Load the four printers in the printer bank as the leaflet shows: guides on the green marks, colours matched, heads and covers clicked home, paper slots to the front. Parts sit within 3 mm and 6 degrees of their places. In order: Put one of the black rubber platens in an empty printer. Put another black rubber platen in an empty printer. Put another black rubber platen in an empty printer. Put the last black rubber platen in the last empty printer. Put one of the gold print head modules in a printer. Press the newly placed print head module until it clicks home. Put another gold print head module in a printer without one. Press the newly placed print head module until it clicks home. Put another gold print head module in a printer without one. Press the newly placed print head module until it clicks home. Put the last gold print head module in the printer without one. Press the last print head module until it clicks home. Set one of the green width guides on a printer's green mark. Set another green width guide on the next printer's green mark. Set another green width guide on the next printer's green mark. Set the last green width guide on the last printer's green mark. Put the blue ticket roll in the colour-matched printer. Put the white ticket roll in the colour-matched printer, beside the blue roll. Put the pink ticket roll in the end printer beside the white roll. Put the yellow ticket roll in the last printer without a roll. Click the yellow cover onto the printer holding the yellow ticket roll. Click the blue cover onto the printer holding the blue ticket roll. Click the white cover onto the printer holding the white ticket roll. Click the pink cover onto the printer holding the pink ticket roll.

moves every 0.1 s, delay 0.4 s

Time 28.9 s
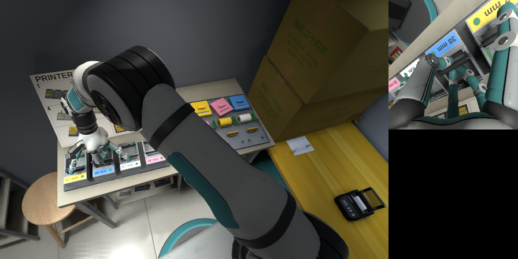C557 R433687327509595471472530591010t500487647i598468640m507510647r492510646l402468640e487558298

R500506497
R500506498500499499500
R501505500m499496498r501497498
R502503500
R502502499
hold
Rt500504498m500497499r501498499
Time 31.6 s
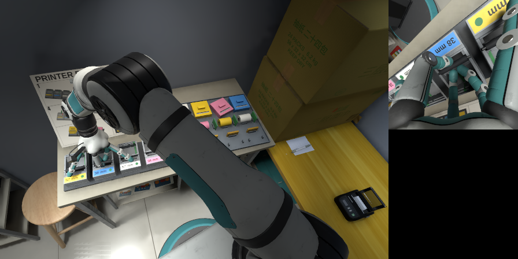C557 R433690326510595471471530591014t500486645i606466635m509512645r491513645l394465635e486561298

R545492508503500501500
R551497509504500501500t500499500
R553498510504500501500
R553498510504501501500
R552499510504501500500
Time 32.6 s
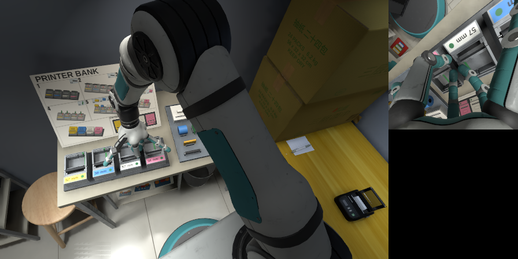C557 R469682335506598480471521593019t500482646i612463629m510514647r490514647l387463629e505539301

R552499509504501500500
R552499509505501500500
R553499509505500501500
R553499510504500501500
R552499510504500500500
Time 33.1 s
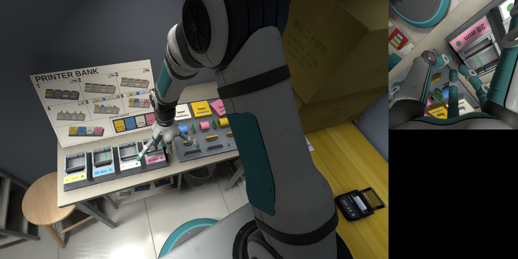C557 R497682342503599487471513595019t500482646i612463629m510514647r490514647l387463629e519531305

R551500509504500500500
R549501508504501500500
R543504508503501500500
R534506506502500500500
R522508504
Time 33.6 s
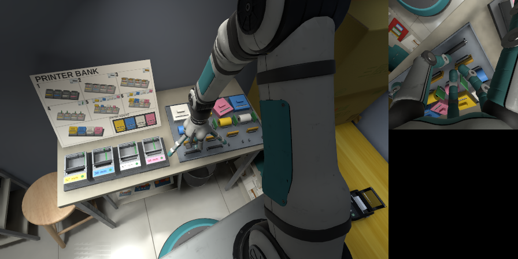C557 R524682349501600495471505596019t500482646i612463629m510514647r490514647l387463629e535528308

R512509502501500500500
R505506500
hold
hold
hold
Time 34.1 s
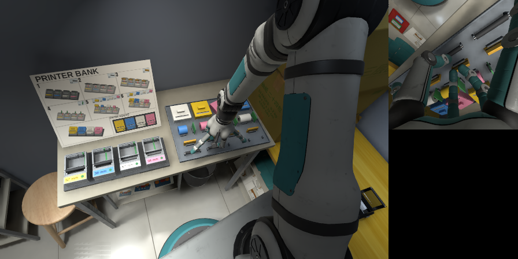C557 R545685353500600500472500596019t500482646i612463629m510514647r490514647l387463629e548529311

hold
hold
hold
R500500499
hold
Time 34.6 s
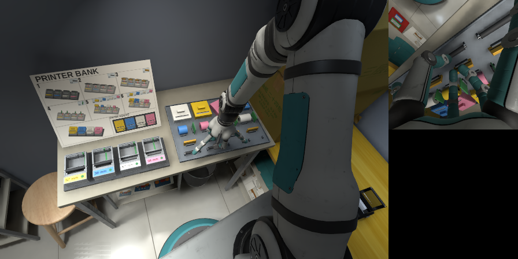C557 R546686353500600500472500596019t500482646i612463629m510514647r490514647l387463629e548530312

R500499499
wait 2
R500507499
R501516499
R501521500
R501522500501500500500
R500517499
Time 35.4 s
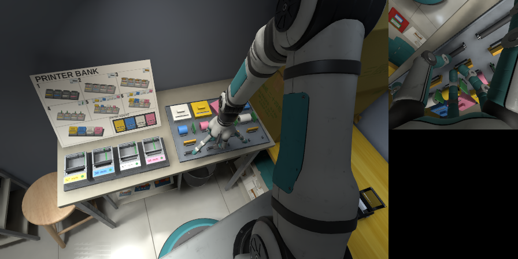C557 R545687353500600500472500596019t500482646i612463629m510514647r490514647l387463629e548530312

R500510499t500502500m499498500r501498500
R500504499t500505500m497496500r503496500
Rm497495500r503496500
R501500499t500505500m497495500r503495500
Rt500500499m497495500r503495500
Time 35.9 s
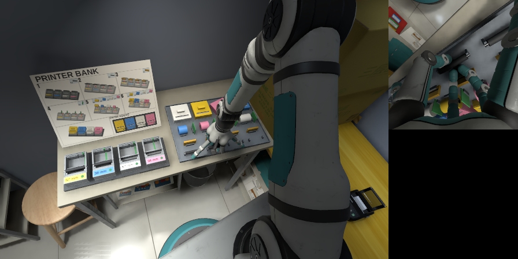C557 R546697354500600501472499596019t500482646i612463629m510514647r490514647l387463629e548538318

Rt500503498m498498498r502498498
R500500499t500505497i496502504m497496497r503496497l504501503
Rt500506497i494502505m498497497r502497497l506502505
Rt500506498i494502505l506502505
R500498499i494502505l506502505
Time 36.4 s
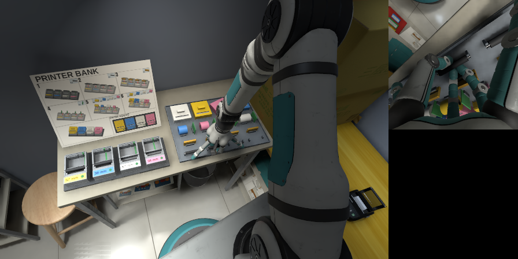C557 R546698353500600501472499596011t500486647i612463629m507510648r493510648l387463629e548539319

R500493499i494502505l506502505
R499486499i494502504m498496498l506502505
R493478498499500499500i495502503r502496498l506502504
R485473496498500499500
R471475495497500499500i497501502l502501501
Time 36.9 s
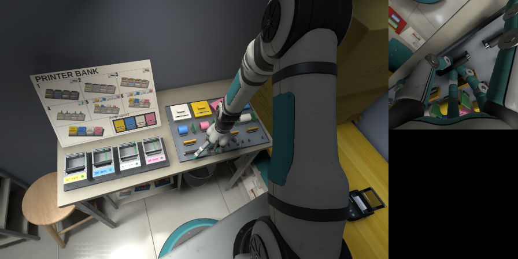C557 R546698353500600501472499596010t500486647i606465635m507510647r493510647l394465634e548539319

R459480492496500499500l501501501
R451486491495500499500
R449491491495500499500
R449495491495499499500
R449497490494499500500
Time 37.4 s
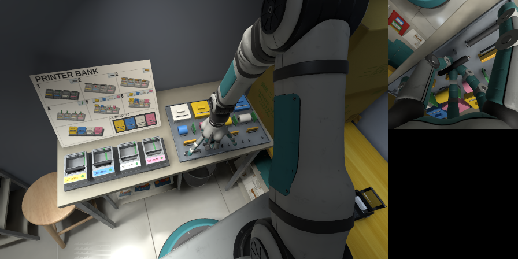C557 R536686351502600498472503596010t500486647i598468640m507510647r493510647l401468640e543531312

R450498490494500500500
R450499491494500499500
R449500491495500499500
R449500490495500499500
R450499490495500500500
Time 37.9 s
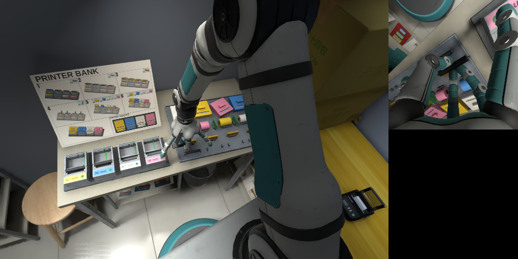C557 R511683346504599489471512595010t500486647i597468641m507510647r493510647l402469641e527531308

R450499491495500500500
R451500491495500500500
R453501491495500500500
R459503492496500500500
R467505494497500500500
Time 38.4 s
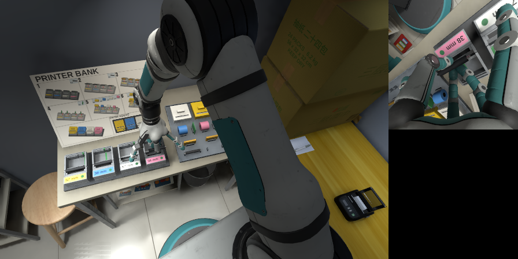C557 R481683339508597479472522593010t500486647i597468641m507510647r493510647l402469641e511537305

R479508496
R489508498499500500500
R497505499
R500501499500500501500
hold
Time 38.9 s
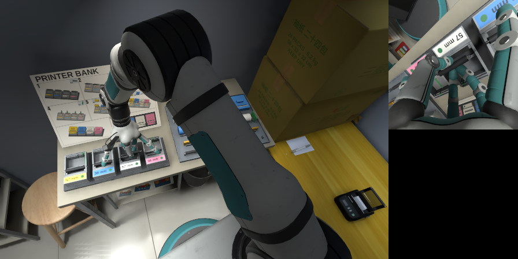C557 R460684334510596472472529591010t500486647i597468641m507510647r493510647l402469641e499547303

hold
hold
hold
R502499500
hold
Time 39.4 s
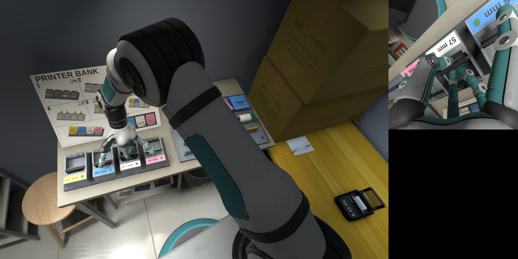C557 R456687334509595471472530591010t500486647i597468641m507510647r493510647l402469641e497550303

R502498500
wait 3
R501503499
R501507499499499501500
R501507499
R501505500
R501504499
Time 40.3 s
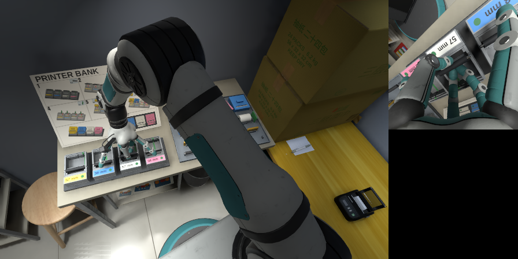C557 R457687334509595471472530591010t500486647i597468641m507510647r493510647l402469641e497549303

R502502499
R502501499
Rt500504498m499497499r501497499
Rt500502500m500499500r500499500
Rt500499500m500501500r500501500
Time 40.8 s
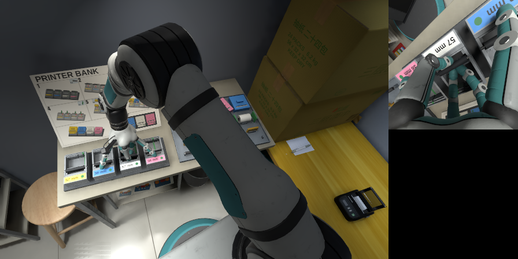C557 R456690334509595471471531591009t500486647i597468641m507510647r493510647l402469641e496552304

Rr499501500
Rt500499500m501501500r499501500
Rt500498500m501502500r499502500
Rt500496500m503504500r497504500
Rt500494500m503505501r496505501
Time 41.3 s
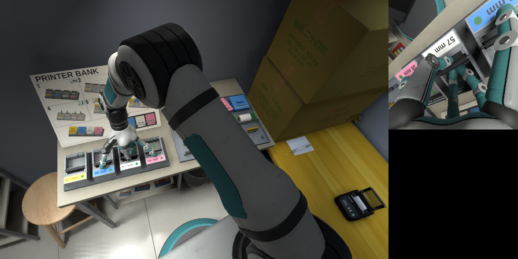C557 R456690334509595471471530591009t500486647i597468641m507510647r493510647l402469641e496552305

Rt500494501m504505501r496505501
Rt500493502m504505502r496505502
Rm504505502
Rt500493502r497504502
Rt500497502i516495488m502503501r500501501l485495488
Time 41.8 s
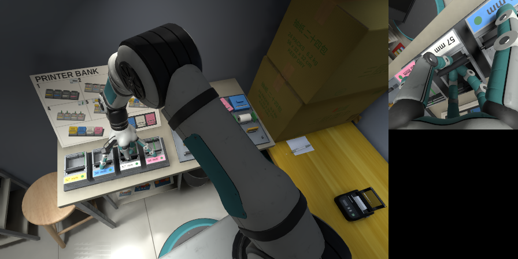C557 R456690334509595471471530591013t500485646i597468641m508511645r492511645l402469641e496552305

Rt500501500i514495489m499499499r501499499l486495489
Rt500506498i506498496m498497499r502497498l494498495
R502500499i496501503l504501503
R501494499i494502505l506502505
R503486499t500499501i505499495m502502502r500500501l495498495
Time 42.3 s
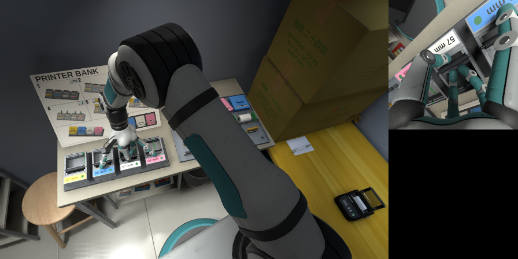C557 R456690334509595471471530591021t500480646i598468641m510514646r489515646l402468641e496552305

R514481501502500500500r499501501
R528481504504500501500i507498494m502502501
R542486506505501502500
R552492507506501502500l499500500
R556497507507500501500
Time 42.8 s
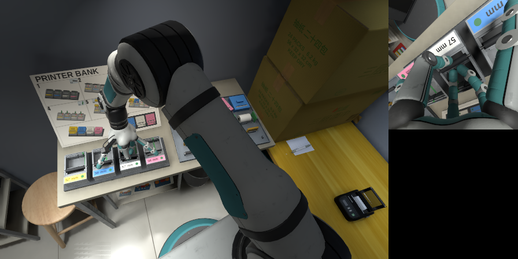C557 R457688334509595471471531591015t500484645i606466635m509512646r490513645l394466635e497550304

R557499507508500501500
R557499507508501502500l501500500
R557499508508501502500
R556499508508500501500l499500499
R554500507508500501500l498499498
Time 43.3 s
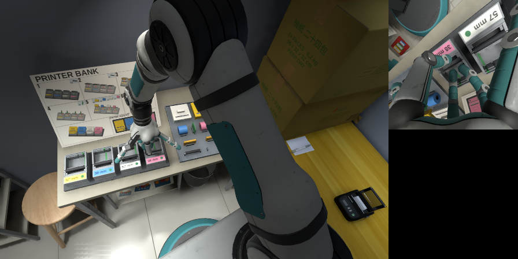C557 R476682337506598479471522593020t500482647i613464629m511514647r489514646l387463629e510537304

R549503506507501501500
R540506505505501501500l497499497
R527509504503500500500l497499497
R515510502502500500500
R506506500
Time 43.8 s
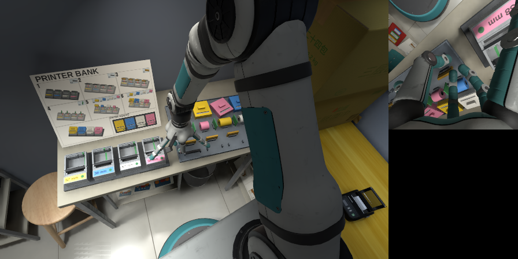C557 R506682343502600493471507596020t500482647i613464629m511514647r489514646l390464632e526528305

R502501499
hold
hold
hold
hold
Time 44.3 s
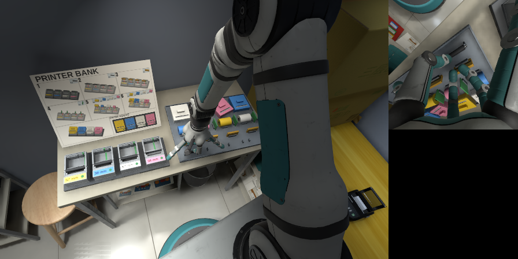C557 R521686346499600500472500596020t500482647i613464629m511514647r489514646l389464631e533530309

R500507499
R500515499501499500500
R500521499
R500522499
R501517499
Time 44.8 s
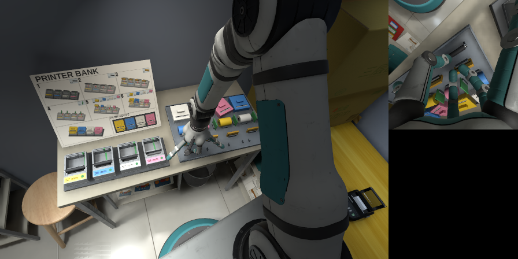C557 R521687346500600500472500596020t500482647i613464629m511514647r489514646l389464631e533530309

R501510500t500502500m499499500r501499500
R501505499t500505500m497496500r503497500
Rt500505500
Rt500505500m497496500r503496500
Rt500500499m496496500r503496500
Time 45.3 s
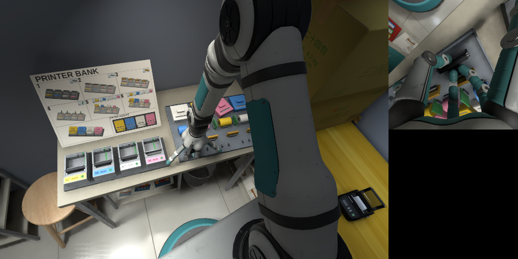C557 R521696346500600501471499596020t500482647i613464629m511514647r489514646l389464631e531537315

Rt500500499m499500499r503496500
Rt500505498i499500501m498497498r501498499l499500499
Rt500508497i495501505m498497497r501498497l502501501
Ri494502505l504501503
Ri494502505m498496498r501497498l503501503
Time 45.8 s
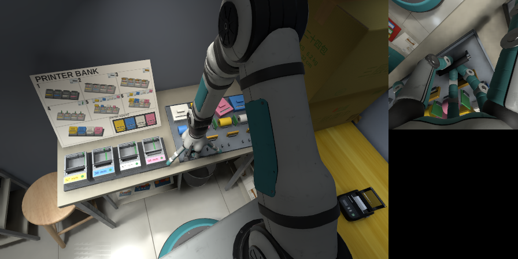C557 R521698346500600501471499596011t500486648i613464629m508511648r492511647l389464631e530538315

Ri494502505l501500501
R501496500i494502505
R501491500l500500499
R498483499499500499500
R493476498497500499500i500500499l501500501
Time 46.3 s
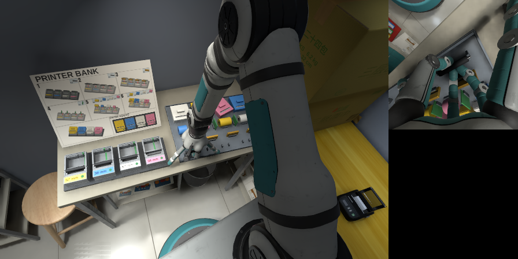C557 R521698346500600501471499596010t500487647i607465634m507511646r493511646l395466636e530538315

R482473499495500499500i501500499l506502504
R469476498492500498500i499500500l506502504
R458482497490499497500i496501502l500501500
R453488497490499497500
R452494496490500498500
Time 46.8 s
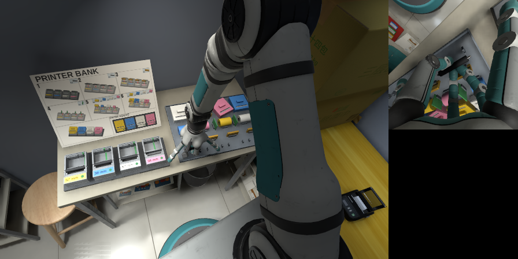C557 R519691346501600499471501596010t500487647i601467639m507511647r493511646l396466636e530533312

R453498496490500498500
R458501496491500498500
R465504497493500499500
R475507498495500500500
R486509498497500500500
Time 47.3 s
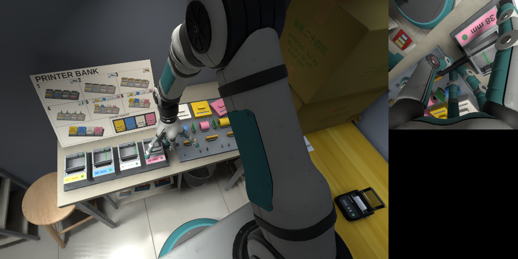C557 R497683343506598483471518594010t500487647i598468640m507511647r493511646l400468640e519534307

R495507499
R499503500
hold
hold
hold
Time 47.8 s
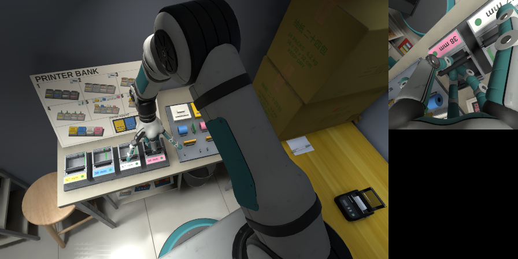C557 R480686341510595471472530591010t500487647i597468640m507511647r493511646l399468639e509544309

R502502499500500501500
R503505499499500502500
R502506499
R501505499
R501503499
R502502499
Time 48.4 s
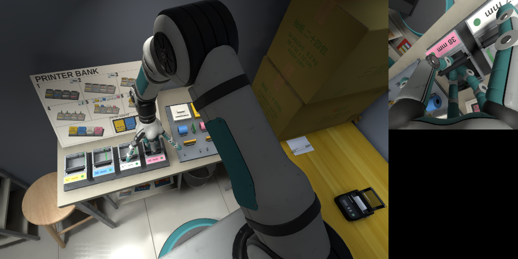C557 R480688341509595471472530591010t500487647i597468640m507511647r493511646l399468639e508545309

Rt500505498m499495498r502496498l497498497
Rt500503498m499496498r502497498l498499498
Rt500501499m500499499r500499499l499500499
Rt500499500m500501500r499500500l499500499
Rr499501500
